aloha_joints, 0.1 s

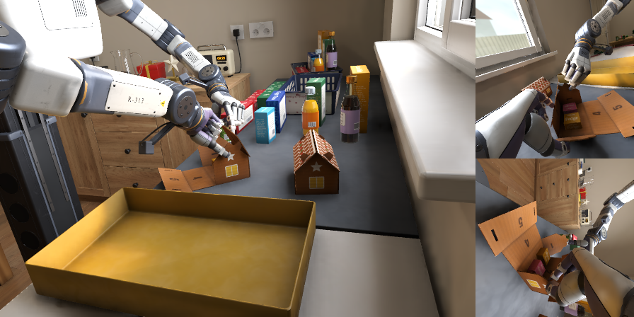R joints 61 38 -101 107 76 -19 -77, 437 16 80, 54 36 -76, -56 83 0, 0, tips 16 32 124, 19 43 123, 7 45 63, -10 43 56, -22 42 51. L joints 12 62 -53 111 108 -14 -42, 403 147 75, 2 -52 -85, -72 58 -38, 51, tips 15 -2 124, 14 -92 125, 6 -44 74, -10 -40 66, -22 -39 59. Torso joints 750. Base. Camera 677 -716 369, -25 89 -38, 97 23 -9
[0.217, 1.084, -0.928, 1.941, 1.892, -0.240, -0.734, 0.53, 0.015, -0.002, 0.124, 0.014, -0.092, 0.125, 0.006, -0.044, 0.074, -0.010, -0.040, 0.066, -0.022, -0.039, 0.059, 1.067, 0.670, -1.758, 1.862, 1.334, -0.335, -1.335, 0.00, 0.016, 0.032, 0.124, 0.019, 0.043, 0.123, 0.007, 0.045, 0.063, -0.010, 0.043, 0.056, -0.022, 0.042, 0.051, 0.750, 0.000, 0.000, 0.000]

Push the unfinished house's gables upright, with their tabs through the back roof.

[0.369, 1.048, -1.076, 1.923, 1.734, -0.202, -0.537, 0.52, 0.015, -0.002, 0.124, 0.015, -0.091, 0.126, 0.006, -0.044, 0.074, -0.010, -0.040, 0.066, -0.021, -0.039, 0.059, 1.063, 0.664, -1.766, 1.850, 1.349, -0.333, -1.349, 0.00, 0.022, 0.049, 0.118, 0.020, 0.030, 0.116, 0.007, 0.045, 0.063, -0.010, 0.043, 0.056, -0.022, 0.042, 0.051, 0.750, 0.000, 0.000, 0.000]
